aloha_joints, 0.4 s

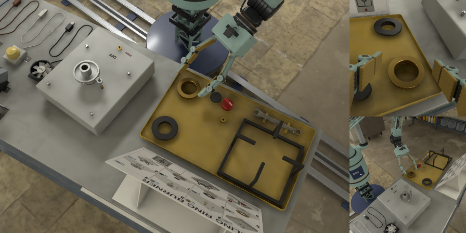R joints -65 55 139 69 -57 16, 501 377 842, 77 -19 -60, -24 -97 0, 106. Torso joints 149. Camera 1026 701 1833, -34 -26 -90, -64 77 2
[-1.128, 0.958, 2.422, 1.210, -0.989, 0.281, 0.60, 0.149]

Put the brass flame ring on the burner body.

[-1.114, 0.993, 2.409, 1.183, -1.000, 0.303, 0.60, 0.149]
